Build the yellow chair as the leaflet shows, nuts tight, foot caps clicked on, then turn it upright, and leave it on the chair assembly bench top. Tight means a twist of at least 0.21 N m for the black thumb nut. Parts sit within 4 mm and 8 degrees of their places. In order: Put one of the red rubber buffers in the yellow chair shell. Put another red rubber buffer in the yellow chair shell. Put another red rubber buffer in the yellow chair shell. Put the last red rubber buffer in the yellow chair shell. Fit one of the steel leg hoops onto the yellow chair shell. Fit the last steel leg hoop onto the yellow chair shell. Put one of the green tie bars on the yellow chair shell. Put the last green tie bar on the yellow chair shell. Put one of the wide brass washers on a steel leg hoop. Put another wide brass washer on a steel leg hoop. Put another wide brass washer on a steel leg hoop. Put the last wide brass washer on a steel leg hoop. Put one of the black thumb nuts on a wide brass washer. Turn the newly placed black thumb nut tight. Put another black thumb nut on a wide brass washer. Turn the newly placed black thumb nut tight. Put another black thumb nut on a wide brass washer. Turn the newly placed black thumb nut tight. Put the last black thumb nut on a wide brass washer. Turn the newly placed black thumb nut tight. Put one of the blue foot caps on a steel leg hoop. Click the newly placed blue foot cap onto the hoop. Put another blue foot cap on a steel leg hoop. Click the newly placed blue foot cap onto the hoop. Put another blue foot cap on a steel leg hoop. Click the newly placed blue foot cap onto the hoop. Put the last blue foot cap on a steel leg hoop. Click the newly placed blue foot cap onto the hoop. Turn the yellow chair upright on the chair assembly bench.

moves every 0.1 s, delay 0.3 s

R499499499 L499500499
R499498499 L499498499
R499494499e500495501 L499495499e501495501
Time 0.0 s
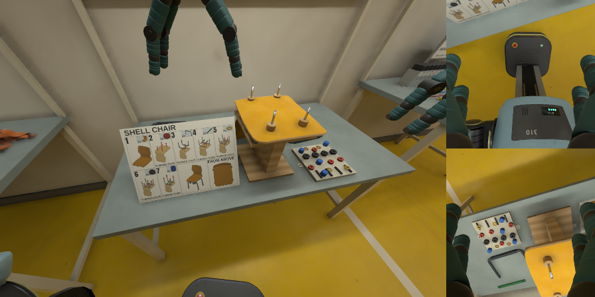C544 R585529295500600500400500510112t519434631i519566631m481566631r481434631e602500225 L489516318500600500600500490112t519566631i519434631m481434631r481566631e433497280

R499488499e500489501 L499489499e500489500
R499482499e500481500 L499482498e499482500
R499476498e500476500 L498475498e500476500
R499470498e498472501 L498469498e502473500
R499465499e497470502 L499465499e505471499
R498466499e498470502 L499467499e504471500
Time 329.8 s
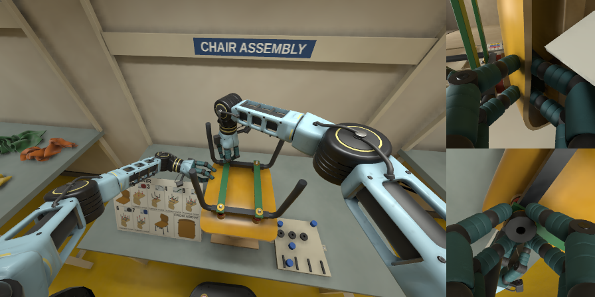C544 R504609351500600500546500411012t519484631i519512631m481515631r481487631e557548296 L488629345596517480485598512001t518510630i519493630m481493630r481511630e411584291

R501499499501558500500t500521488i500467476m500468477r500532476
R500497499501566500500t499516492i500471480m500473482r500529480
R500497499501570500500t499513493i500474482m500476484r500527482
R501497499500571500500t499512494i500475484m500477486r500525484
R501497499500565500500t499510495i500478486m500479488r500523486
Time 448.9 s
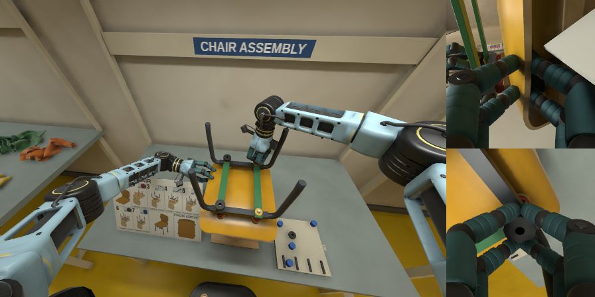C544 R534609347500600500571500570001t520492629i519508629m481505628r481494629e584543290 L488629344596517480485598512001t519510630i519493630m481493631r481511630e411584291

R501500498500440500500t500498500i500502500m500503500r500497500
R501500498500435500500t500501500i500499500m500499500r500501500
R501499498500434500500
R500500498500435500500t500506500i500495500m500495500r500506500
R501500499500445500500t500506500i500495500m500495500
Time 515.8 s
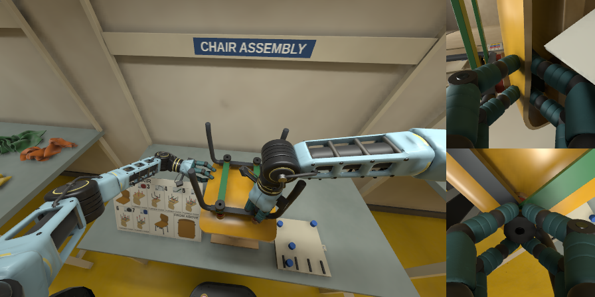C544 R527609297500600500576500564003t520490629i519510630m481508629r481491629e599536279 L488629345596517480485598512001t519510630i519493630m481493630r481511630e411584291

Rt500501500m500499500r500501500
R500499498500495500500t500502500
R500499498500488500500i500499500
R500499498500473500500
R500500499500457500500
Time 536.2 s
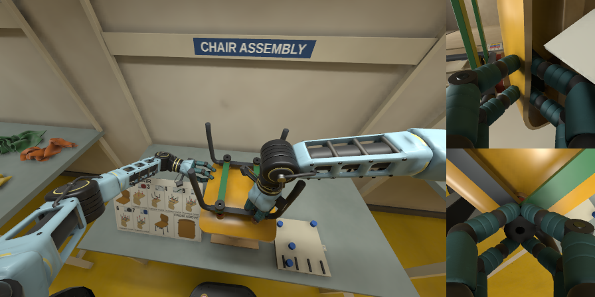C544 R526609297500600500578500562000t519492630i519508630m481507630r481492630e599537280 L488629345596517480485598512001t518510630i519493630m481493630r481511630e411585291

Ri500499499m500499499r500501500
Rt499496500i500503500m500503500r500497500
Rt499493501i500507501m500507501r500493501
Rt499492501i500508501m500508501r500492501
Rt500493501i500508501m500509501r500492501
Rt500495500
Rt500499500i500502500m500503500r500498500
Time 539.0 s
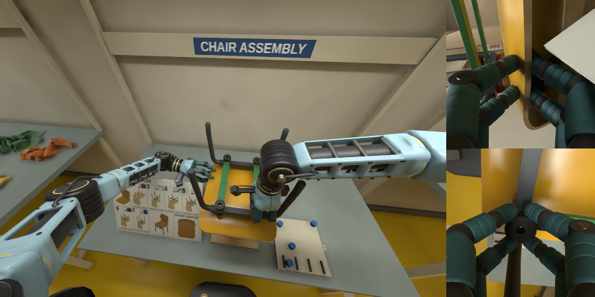C544 R526609297500600500499500600006t519490630i519511630m481510630r481490630e599538280 L488629345596517480485598512001t518510630i519493630m481493631r481511630e411584291

R500498498501534500500t499509496i500482491m500485492r500515492
Ri500483492m500486493r500514493
Rt499506498i500486494m500489495r500510496
Rt499504499i500489496m500492497r500507497
Ri500489496
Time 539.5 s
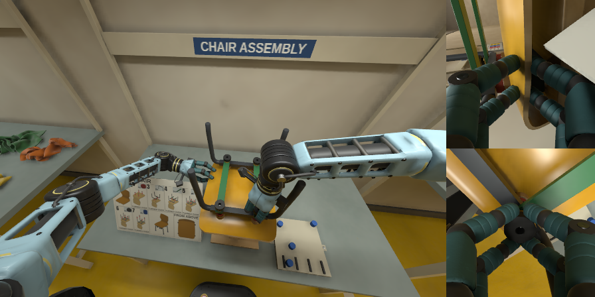C544 R526609297500600500574500567003t519491629i519511630m481507629r481493629e599537280 L487629345596517480485598512001t518510630i519493630m481493631r481511630e411584291

Ri500490496m500493497r500507497
Rt499503499i500492497m500495498r500505498
Rt500501499i500497499m500498499r500502499
Rt500499500i500501500m500501500r500499500
Rt500497500i500503500m500503500r500497500
Rt500496500i500504500m500504500r500496500
Rt500496500
Rr500496500
hold
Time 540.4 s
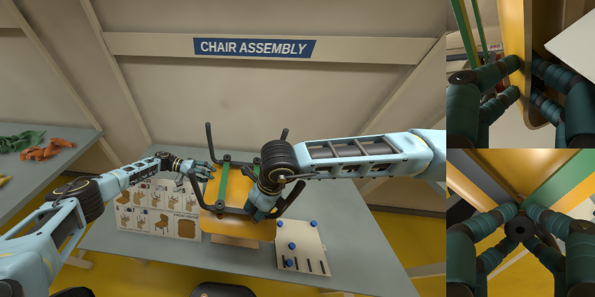C544 R526609297500600500579500562008t519489630i519514631m481510630r481491630e599537280 L487629345596517480485598512001t518510630i519493630m481493630r481511630e411584291

R500499499500499500500t500501500i500499500
R500500499500492500500
R500500499500482500500
R500500499500465500500e501499500
R501500499500451500500
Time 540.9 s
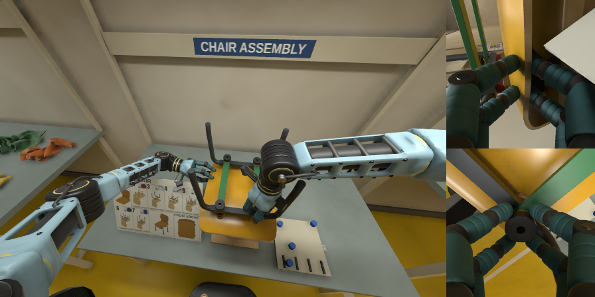C544 R526609297500600500579500562015t519485630i519516631m481513630r481487630e599537280 L488629345596517480485598512001t518510630i519493630m481493630r481511630e411584291

R501499499500440500500r500501500
R500499499500435500500
R500499499500434500500r500501500
R500500498500435500500t499503501i500495500m500498501r500500501e500503501
R500500499500445500500r500499501
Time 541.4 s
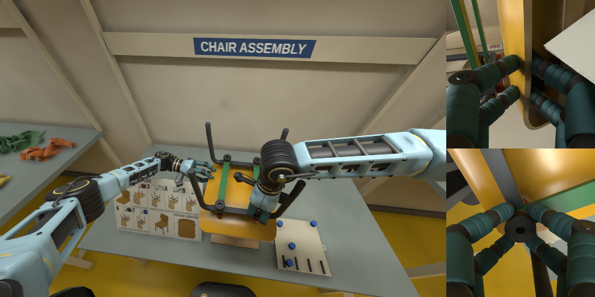C544 R526609298500600500543500590013t519486630i519515631m481513630r481486630e599537280 L488629345596517480485598512001t518510630i519493630m481493630r481511630e411584291

R500500498500459500500t499501501i500498500m500500501
R500500498500483500500t500509496i500485493m500485493r500517493
R501500498500506500500t500518491i500473485m500473485r500529485
R501500498500530500500i500474485m500473484r500527485
R500499498500548500500t499511495i500481490m500480489r500520490
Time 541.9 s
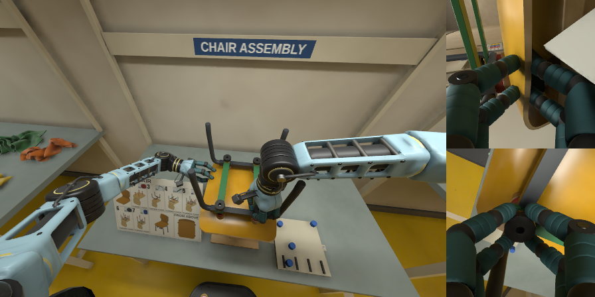C544 R526609298500600500468500595008t519488631i519512631m481511631r481485631e599539280 L488629345596517480485598512001t518510630i519493630m481493630r481511630e411585291

R500498498500560500500t499508497i500485493m500484492r500516493e499496500
R500498498500565500500t499505498i500488495m500487494r500513495
R500499498500567500500t499504498i500490495m500490495r500511495
R500499498500565500500t499503499i500493497m500492497r500508497
R500499498501555500500t499501500i500495498m500495498r500505498e498496500
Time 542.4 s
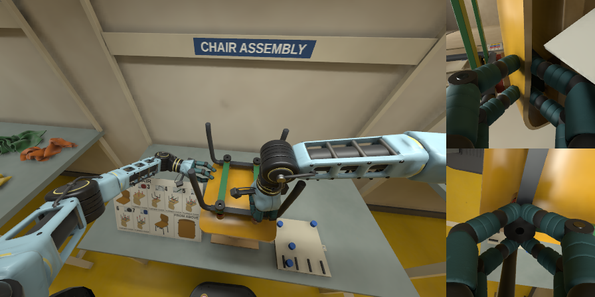C544 R526610298500600500499500600000t519494629i519506629m481507629r481492629e599539280 L488629345596517480485598512001t518510630i519493630m481493631r481511630e411585291

R500499498501542500500t499501500i500497499m500496499r500504499
R500499498501525500500t499500500i500498499m500497499r500503499
R500499499500513500500i500499499m500498499r500502499
Rt499500500m500499499r500501499
Rt499499500i500499500
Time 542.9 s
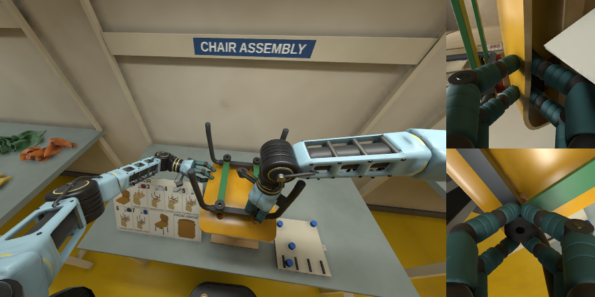C544 R526609298500600500572500570000t519492630i519508630m481509631r481491630e599537280 L487629345596517480485598512001t518510630i519493630m481493630r481511630e411584291

Ri500500501r500501500
hold
Rt500499501i500501500m500499500r500500501
Rt500496501i500504500m500503500r500497500
Rt500493501i500508500m500506500r500493500
Rt499493501i500508501m500507501r500492501
Rt499494500i500508501m500507501r500492501
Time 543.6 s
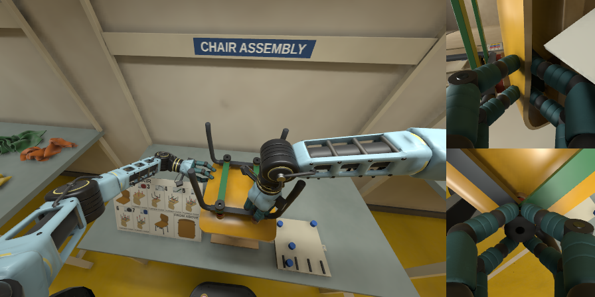C544 R526609298500600500579500561001t519491630i519508630m481510631r481491631e599537280 L487629345596517480485598512001t518510630i519493630m481493630r481511630e411584291

Rt500498500m500506501r500494501
Ri500502500m500503500r500498500
R501500498m500501500
R501500498500495500500i500499500m500498500r500502500
R501500498500488500500
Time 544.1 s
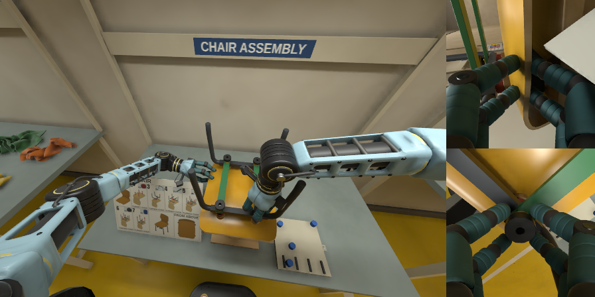C544 R526609298500600500579500561019t519483631i519518631m481518631r481482631e599537280 L488629345596517480485598512001t518510630i519493630m481493630r481511630e411584291

R500500498500474500500
R500500498500457500500
R500500498500444501500e501502500
R501499498500437501500
R501499499500435500500
R501499499500434500500
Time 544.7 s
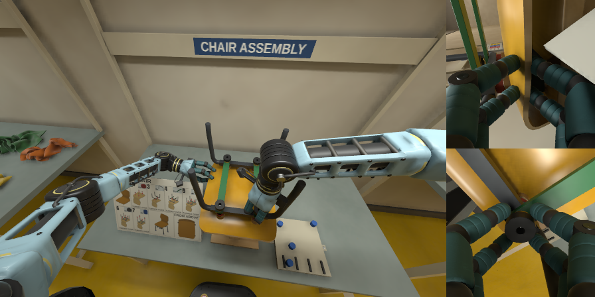C544 R526609298500600500568500573018t519483631i519517631m481517631r481483631e599537280 L488629345596517480485598512001t518510630i519493630m481493630r481511630e411584291

R500500499500440500500t500505500i500495500m500494500r500506500
R500500499500451500500
R500500498t500505500i500495500
R501500498500493500500t500504498i500493497m500493497r500508497
R500499498500518500500t500507496i500487494m500487494r500515493e499496500
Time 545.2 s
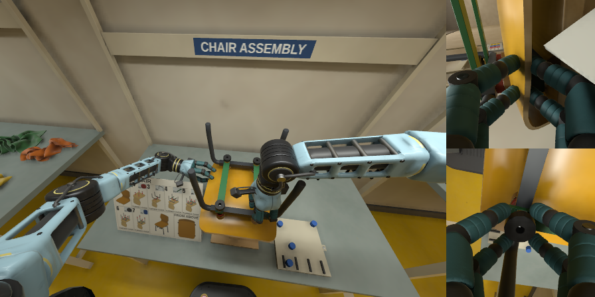C544 R526609298500600500482500598015t519484631i519516631m481515631r481485631e599539280 L488629345596517480485598512001t518510630i519493630m481493630r481511630e411585291

R500499499500540500500t500504498i500490496m500491496r500511495
R500499499500555500500t500504498i500490495m500490495r500512494
R500499498501563500500t500505498m500489495
R500499498501566500500t500507497i500488494m500487493r500514493e500494499
R500498498501567500500t500509496i500485493m500484492r500517492
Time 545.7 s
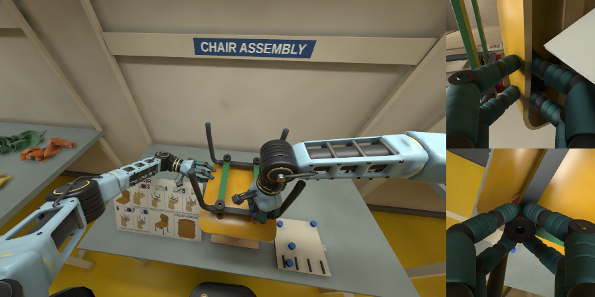C544 R526609298500600500475500597005t519490630i519511630m481510630r481489631e599539280 L488629345596517480485598512001t518510630i519493630m481493631r481511630e411585291

R500498498500561500500t499511495i500482491m500481490r500520490
R500498498500549500500t499509496i500485492m500483491r500517491
R500498499500534500500t499507497i500489495m500486493r500513494
Rt500508497i500487494m500484492r500515493
Rt500510495i500485492m500481490r500517491
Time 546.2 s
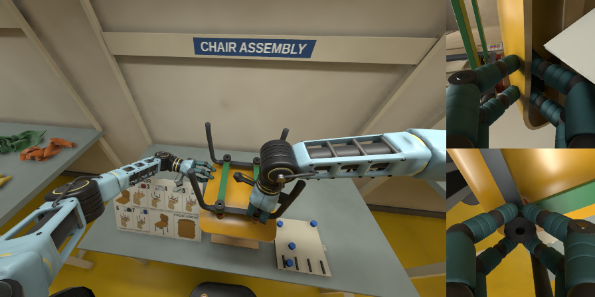C544 R526609297500600500557500582003t519490629i519509630m481510630r481490630e599537280 L488629345596517480485598512001t518510630i519493630m481493630r481511630e411584291

Rt500512494i500483491m500478488r500520490
Rr500519490
Ri500482490r500521489
Rm500479489
Rt499507497i500488493m500485492r500514492
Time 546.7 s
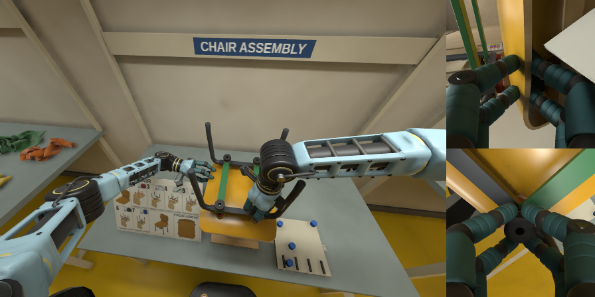C544 R526609298500600499579500562001t519490629i519508629m481510630r481491630e599537280 L487629345596517480485598512001t518510630i519493630m481493630r481511630e411584291

Rt499497501i500500499m500498498r500502498
Rt499491503i500508502m500506501r500494501
Rt499490503i500510502m500507501r500493501
Rt499491503i500510502m500507501r500493501
R500499498500499500500i500504501m500504501
R501500498500492500500t499500500m500501500r500499500
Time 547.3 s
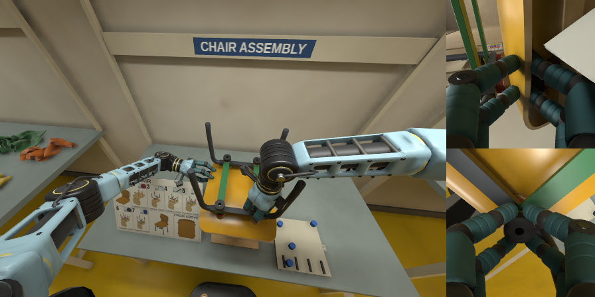C544 R526609298500600500579500562007t519488630i519512630m481513630r481487630e598537280 L487629345596517480485598512001t518510630i519493630m481493630r481511630e411584291

R501500498500482500500t500502499i500499500m500499500r500501500
R501500498500465500500
R500500498500451500500e500502501
R500500498500440500500
R500499498500436500500
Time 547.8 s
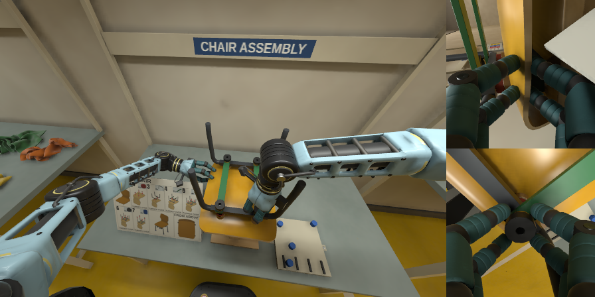C544 R526609298500600500572500570018t518483631i519517631m481517631r481483631e599537280 L488629345596517480485598512001t518510630i519493630m481493630r481511630e411584291

R501499498500434501500
R501499499500435501500t500504500i500495500m500495500r500505500e500504500
R501500499500445501500
R500500499500459500500t500504500i500495500m500495500r500505500
R500500498500483500500t500503499i500494498m500494498r500507498
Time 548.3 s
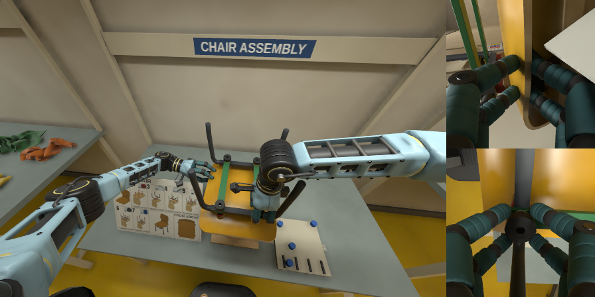C544 R526609297500600500499500600017t518484631i519517631m481516631r481483631e599538280 L488629345596517480485598512001t518510630i519493630m481493631r481511630e411584291

R500499498500505500500t500512494i500480490m500481490r500521490
R500499498500530500500t500514494i500479489m500479489r500522489
R500499498500548500500t500510496i500484492m500483492r500518491e499496500
R500498498500560500500i500487494m500486494r500514493
R500498498501565500500
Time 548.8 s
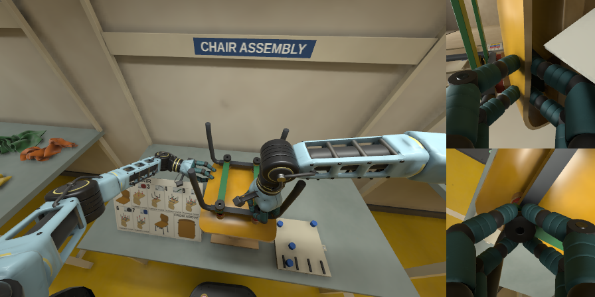C544 R526609298500600500464500593001t519491629i519508629m481508629r481491630e599539280 L488629345596517480485598512001t518510630i519493630m481493631r481511630e411584291

R500498499501567500500r500513493
R500498499501566500500m500485493r500513493e498495500
R500498499500556500500
R500498499500543500500t499507497i500491496m500487494r500510495
R500498499500527500500t499506498i500493497m500488495r500508496
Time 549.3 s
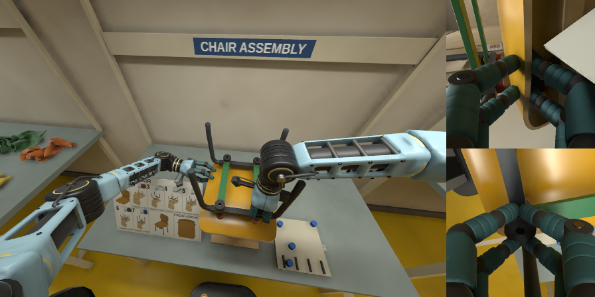C544 R526609297500600500542500591000t519491629i519505629m481508630r481494629e599538280 L487629345596517480485598512001t518510630i519493630m481493630r481511630e411584291

Ri500494497m500489495r500507497
Rt500506498i500496498r500506497
Ri500497498m500490496r500505498
Rt500505498i500498499m500491496r500504498
Ri500499499r500503498
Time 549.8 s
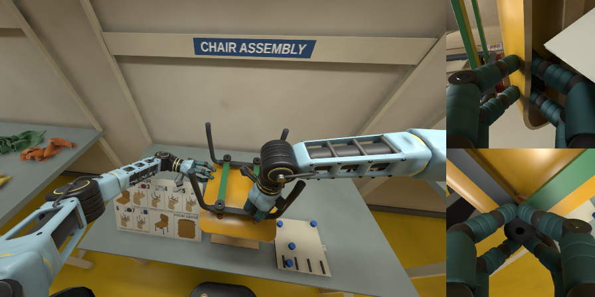C544 R526610297500600500578500563000t519490630i519504629m481509630r481495629e599537280 L488629345596517480485598512001t518510630i519493630m481493630r481511630e411585291

Rt500502499m500496498r500501499
Rt500501500i500499500m500499500r500500499
Rt500498500i500502500m500502500r500498500
Rt500496500i500505500m500504500r500496500
Rt500492500i500512501m500508500r500489501
Rt500491501i500516502m500509501r500486502
Rt500495501i500519503m500506501r500483502
Rt500499501i500521504r500481503
Ri500523504r500478503
Ri500525505r500477504
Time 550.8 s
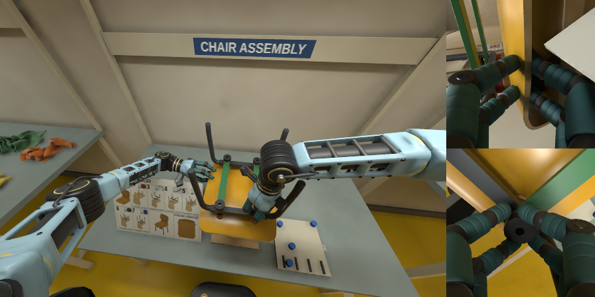C544 R526610297500600500578500563008t519482630i519506627m481517631r481493628e599537280 L488629345596517479485598512001t518510630i519493630m481493630r481511630e411584291

Ri500505501r500488502
Ri500494500r500503501
Ri500491500r500508500
Rr500508500
Ri500497500
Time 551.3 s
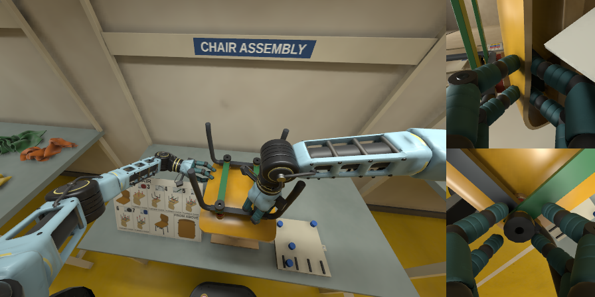C544 R526609298500600500579500562031t519481631i519528631m481519631r481473631e599537280 L488629345596517479485598512001t518510630i519493630m481493630r481511630e411585291

Rr500503500
R501500498
hold
R501501498
hold
R500500498
hold
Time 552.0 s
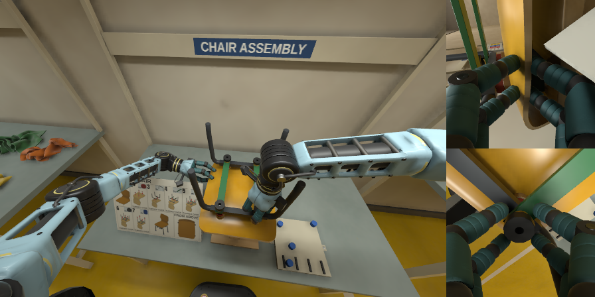C544 R526609298500600500579500561023t519481631i519520631m481519631r481481631e599537280 L488629345596517479485598512001t518510630i519493630m481493631r481511630e411585291

hold
R501489498
R501478501t500497500i500502500m500503500r500497500
R501469514501503501500
R503468530502507501500t500495500i500505500m500505500r500495500
R510475547503512502500r500496500
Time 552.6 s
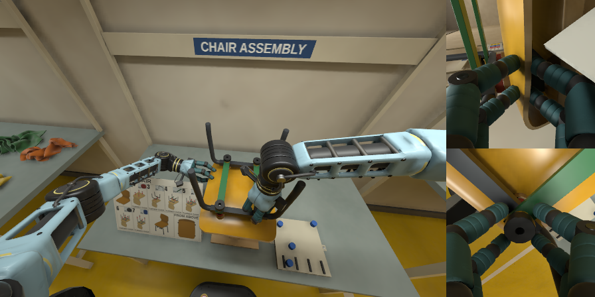C544 R526610297500600500579500561023t519481631i519520631m481519631r481481631e599537280 L488629345596517480485598512001t518510630i519493630m481493631r481511630e411585291

R521483554504516502500t500497500i500504500m500503500r500496500e505497495
R540491543506520503500m500502500
R558496526507522502500
R571500509508523502500
R576504500508524502500
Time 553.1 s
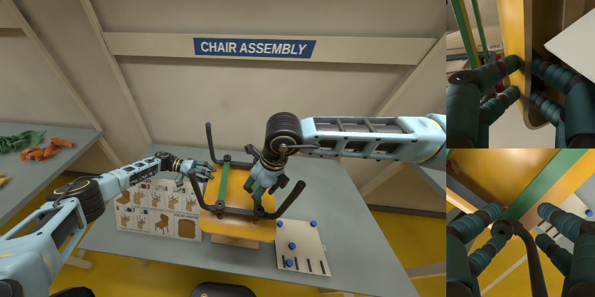C544 R528599308499600502584500555032t519476631i519524632m481524631r481476631e600534278 L488629345596517480485598512001t518510630i519493630m481493631r481511630e411585291

R576512497508524501500
R573521496508524501500
R568532496507524500500
R563541497507524499500
R556550498507523498500
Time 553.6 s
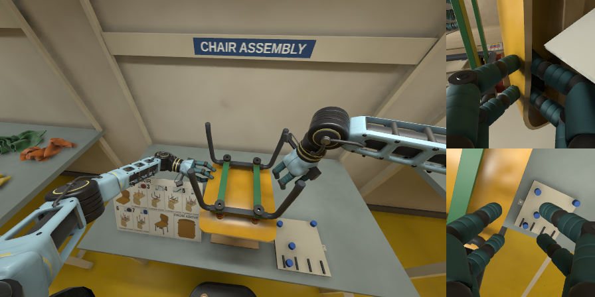C544 R554599317497599513597500524035t519475631i519526632m481526631r481474631e615538262 L487629345596517480485598512001t518510630i519493630m481493630r481511630e411584291

R552556498507522498500e509518474 Lt501474483i499531481m499533478r499459462
R548560498507521498500
R547561499507520498500
R546561499507520498500
R546561499507520497500
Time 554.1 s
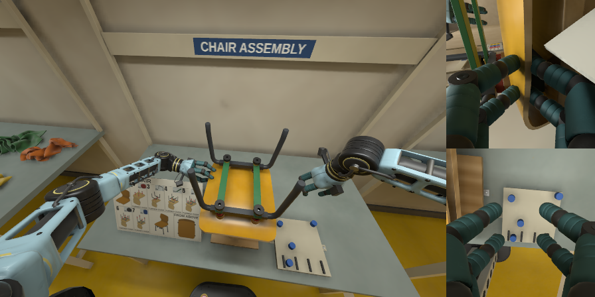C544 R576612317502598521600499496035t519474631i519526632m481526631r481474631e624548245 L487629345596517480485598512001t519510630i519493630m481493631r481511630e411584291

R546561499507520497500
R546562498507520498500
R542564499507520498500
R538566498507519498500
R529567498506517498500
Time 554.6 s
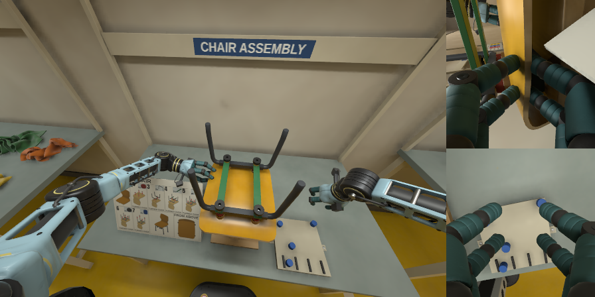C544 R595636318511596528595498468035t519474631i519526632m481526631r481474631e625554241 L487629345596517480485598512001t519510630i519493630m481493631r481511630e411585291

R520567498505514498500
R510558497504510498500
R503547497503507498500
R499529497
hold
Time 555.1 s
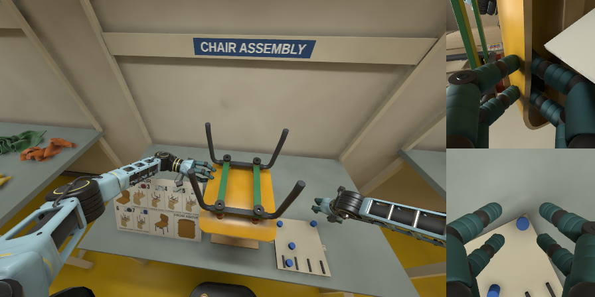C544 R612665318522593531582500443035t519475631i519526632m481526631r481474631e622561249 L487629345596517480485598512001t519510630i519493630m481493631r481511630e411585291

R499505498501501500500
hold
hold
hold
R499508499
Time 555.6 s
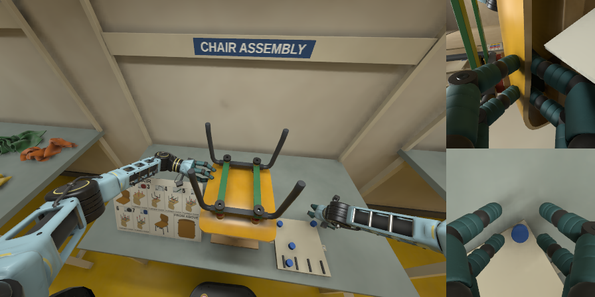C544 R613677318525591532578500438035t519474631i519526632m481526631r481474631e618568254 L487629345596517480485598512001t519510630i519493630m481493631r481511630e411585291

R499515499
R499521499
R499521499
R499520498
R499518498
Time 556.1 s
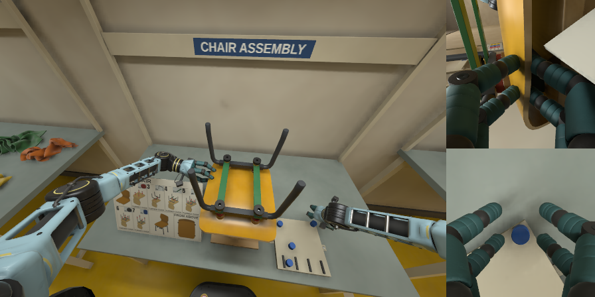C544 R613680318525591532578500438035t519475631i519526632m481526631r481474631e618569255 L487629345596517480485598512001t519510630i519493630m481493631r481511630e411585291

R500512499
hold
R500501499
Rt500506500i500494500m500494500r500506500
hold
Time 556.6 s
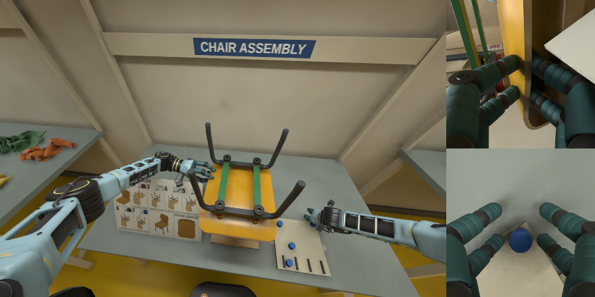C544 R612687318525591532578500438035t519475631i519526632m481526631r481474631e615574258 L487629345596517480485598512001t519510630i519493630m481493631r481511630e411585291

Rt500506500i500494500m500494500r500506500
Rt500506500i500494500m500494500r500506500
Rt499502499i500497499m500498499r500503499
Rt499504498i500493497m500492497r500508497
Rt500508496i500486494m500485494r500515494
